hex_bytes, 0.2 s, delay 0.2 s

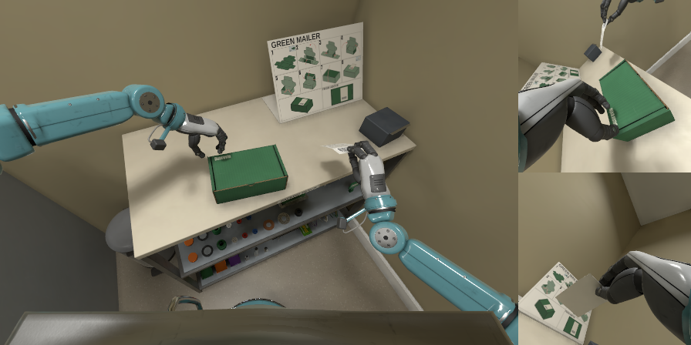R 244 434 376, -8 34 94, -6 -94 34, 0, tips 16 43 123, 20 53 125, 5 53 124. L -141 479 418, 1 100 1, -91 1 -40, 35, tips 15 -22 124, 21 -72 125, 4 -72 125. Base. Head 0 54. Camera 623, 0 81 58, 100 0 0

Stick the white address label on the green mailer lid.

9D58478937FA8017E6FFC8008008008008008008008008007F47D58067FE80A837A1A800800800800800800800800800800800800800800
